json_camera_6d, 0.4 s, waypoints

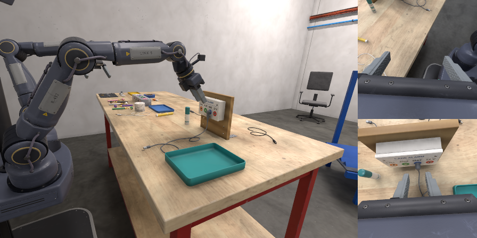R 93 -84 758, 50 71 50, 47 26 -84, 32. L -421 -228 931, 55 79 -28, -64 18 -75, 110. Base. Camera 301, 3 -96 -28
{"right": {"position": [0.093, -0.084, 0.758], "rotation": [0.729, -0.653, 0.207, 0.472, 0.261, -0.842], "gripper": 0.032}, "left": {"position": [-0.421, -0.228, 0.931], "rotation": [0.538, -0.590, -0.601, -0.635, 0.185, -0.750], "gripper": 0.110}, "base": [0.000, 0.000, 0.000]}

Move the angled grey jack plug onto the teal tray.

{"right": {"position": [0.122, -0.029, 0.790], "rotation": [0.729, -0.657, 0.193, 0.464, 0.267, -0.845], "gripper": 0.032}, "left": {"position": [-0.420, -0.227, 0.931], "rotation": [0.538, -0.590, -0.602, -0.635, 0.186, -0.750], "gripper": 0.110}, "base": [0.000, 0.000, 0.001]}
